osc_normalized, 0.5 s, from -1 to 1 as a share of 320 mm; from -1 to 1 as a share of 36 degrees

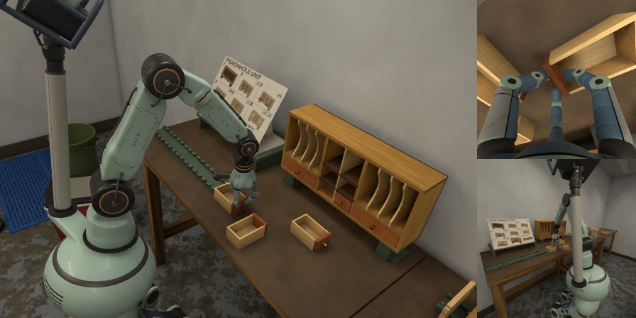R 348 -179 50, 0 1 -100, 94 34 0, 27, tips 0 -21 147, 19 11 147, -19 11 146. Base. Camera -446 -825 943, 63 53 -57, 67 -74 6

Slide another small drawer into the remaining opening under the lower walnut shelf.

[0.000, 0.000, -0.055, 0.000, 0.000, 0.000, 0.62, 0.000, 0.000, 0.000, 0.000, 0.000, 0.000, 0.000, 0.000, 0.000, 0.000, 0.000, 0.000]
